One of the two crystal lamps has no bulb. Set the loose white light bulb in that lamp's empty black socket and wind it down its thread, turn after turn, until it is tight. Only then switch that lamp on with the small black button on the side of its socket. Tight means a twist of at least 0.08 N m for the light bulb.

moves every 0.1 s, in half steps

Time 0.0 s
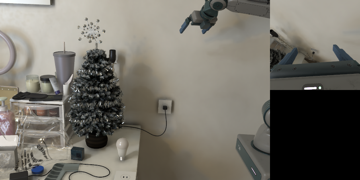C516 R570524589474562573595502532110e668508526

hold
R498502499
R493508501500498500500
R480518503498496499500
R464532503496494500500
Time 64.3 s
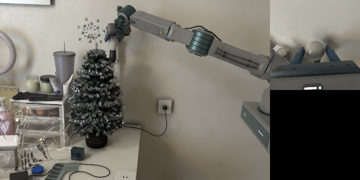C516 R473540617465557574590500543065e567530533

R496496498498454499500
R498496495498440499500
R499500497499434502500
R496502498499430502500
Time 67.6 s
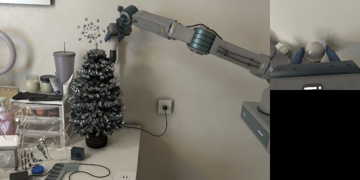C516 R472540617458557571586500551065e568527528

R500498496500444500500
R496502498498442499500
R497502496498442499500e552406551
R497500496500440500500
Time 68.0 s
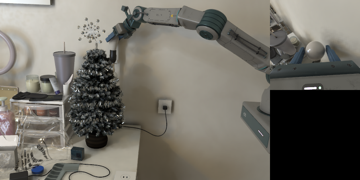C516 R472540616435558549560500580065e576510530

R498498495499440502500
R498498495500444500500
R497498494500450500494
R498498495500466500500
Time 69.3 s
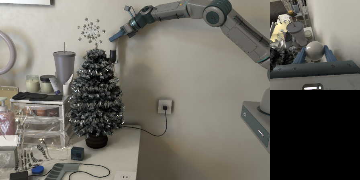C516 R472539615419557516520500598053e585501549

R497524501499510497500
R497524501500522496500
R496524503498530495500
R496524503498534495500
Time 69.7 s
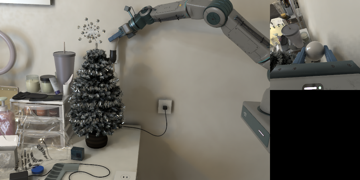C516 R472539616422556528534500594053e584501544

R496524503497534496500
R498524504499536497500
R498524504497536496500
R498524504498536495500
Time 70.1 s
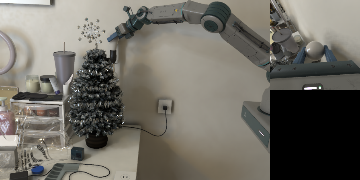C516 R472540616431556546556500583053e579505533

R498522504498536495500
R498520504497538496500
R500520504497540496500
R500518504499538497500
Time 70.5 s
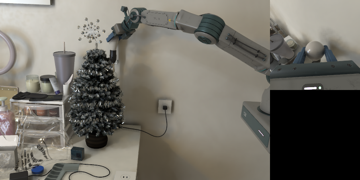C516 R472540617445556561574500567053e573516526

R500518504499536497500
R500518504498536499500
R500518504496536498500
R500518504496532498500
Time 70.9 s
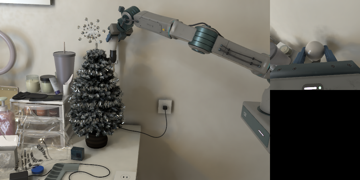C516 R473540617461557572588500548053e568527527

R500518504499522497500
R500518504499512497500
hold
hold
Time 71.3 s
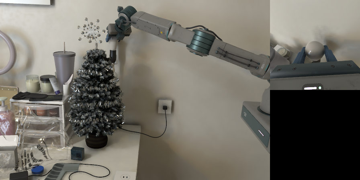C516 R473540617465556575590500543053e567530531

R502500501496506498505
R503486499
R500480500498500499500
R503478499502494501500
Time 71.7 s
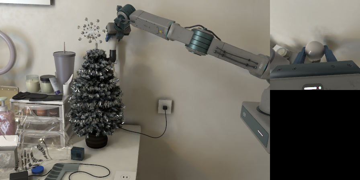C516 R473539617467558574591500541053e567529534

R502480496502488501500
R497486496502480501500
R497486496502472501500
R500490496502466501500
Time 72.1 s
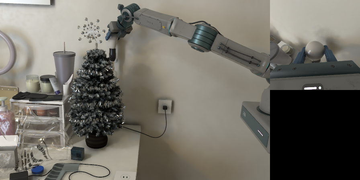C516 R472538617455558568584500555053e569525529

R501490494502464501500
R500494496500466500500
R499496497499468502500
R499500497501472503500
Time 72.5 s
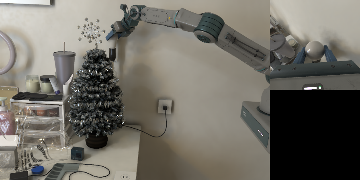C516 R471538617440558556568500573053e573515527

R502502496502482501500
R502504496
R502502496
R501504498500500500512
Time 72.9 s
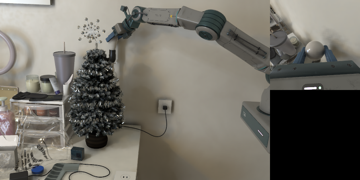C516 R471540616438558553564499577054e575513528

hold
hold
hold
hold
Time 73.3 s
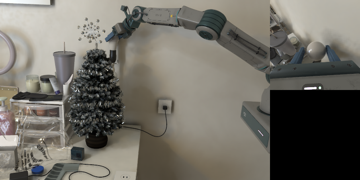C516 R471540616438557553564499577065e575512528

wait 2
R500502500
hold
R502506501500498500497
R504528500498490499500
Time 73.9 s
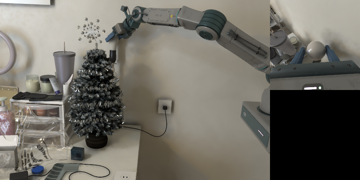C516 R471540616437558553564499577062e575512528

R508552498496480498500
R506566497496472498500
R505568496496472498500
R500564496497474496500
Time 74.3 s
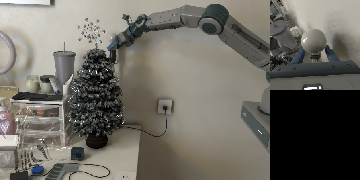C516 R473552616430559541551500586062e578507534

R496556495497476496500
R496544495499480497500
R496536498499484497500
R498520499
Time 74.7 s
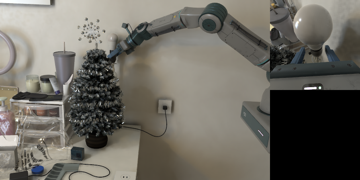C516 R472562615427561530538500593062e579507541

R500508500
hold
hold
R500500500500500500496
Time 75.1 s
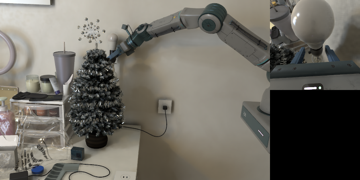C516 R472563615427561529537500593062e579507542

hold
R500500500500500500496
hold
R500500500500500500496
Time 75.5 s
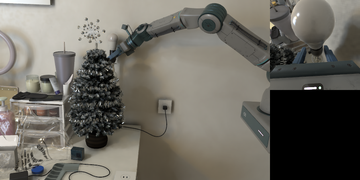C516 R472563615427561529537500593055e579507542

hold
R500498500500500500496
hold
R500500500500500500496
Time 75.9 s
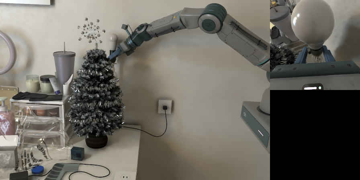C516 R472563615427561529537500593047e579507542

hold
R501502498500500500496
R499500497
hold
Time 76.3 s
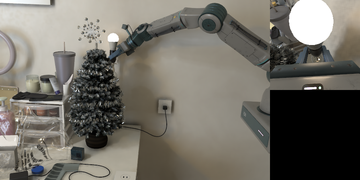C516 R472563615427561529537500593042e579507542

hold
R500502500500500500496
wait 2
R500502500500500500527
hold
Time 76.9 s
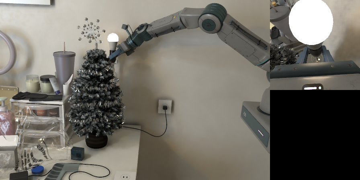C516 R472563615426561529537500593041e579507542

hold
R500498500
R509490496500506500500
R525478491500516500500
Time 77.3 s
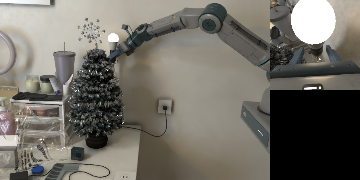C516 R472563615427561530538500593068e579506541

R541462479500522500500
R550448466502524501500
R553442458503522504500
R551440448503518504500
